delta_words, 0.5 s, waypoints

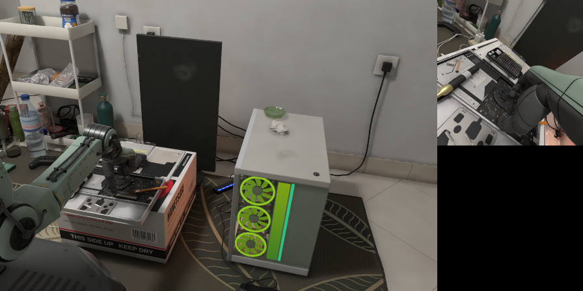R -292 664 916, 0 100 1, 13 -1 99, 36, tips 19 19 148, 19 94 150, 8 53 90, -14 49 80. Camera 943, 2 49 87, 100 -5 0

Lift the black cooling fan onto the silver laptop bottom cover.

R left 4 down 3 away 27 tipnear 1 cw 20t500500500i500500501m500500500r500500500
